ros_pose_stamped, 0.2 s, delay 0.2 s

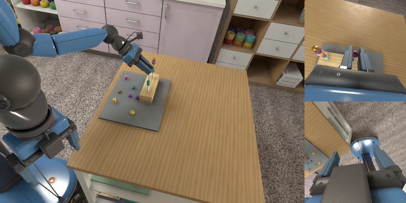R 533 106 344, 0 0 -100, 0 -100 0, 94. L 377 655 189, 71 33 -62, 43 -90 0, 19. Base. Camera 809 43 771, -37 58 -73, 80 60 7
right_pose: {position: {x: 0.5331, y: 0.1060, z: 0.3443}, orientation: {x: -1.000, y: 0.000, z: -0.001, w: 0.000}}
right_gripper: {position: 0.0940}
left_pose: {position: {x: 0.3772, y: 0.6548, z: 0.1892}, orientation: {x: -0.877, y: -0.197, z: -0.428, w: 0.094}}
left_gripper: {position: 0.0187}
base: {forward: 0.0000, left: 0.0000, turn_left: 0.000}

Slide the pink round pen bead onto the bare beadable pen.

right_pose: {position: {x: 0.5332, y: 0.1060, z: 0.3443}, orientation: {x: -1.000, y: 0.000, z: -0.001, w: 0.000}}
left_pose: {position: {x: 0.3766, y: 0.6545, z: 0.1669}, orientation: {x: -0.878, y: -0.197, z: -0.427, w: 0.094}}
left_gripper: {position: 0.0145}
base: {forward: 0.0002, left: 0.0000, turn_left: 0.000}
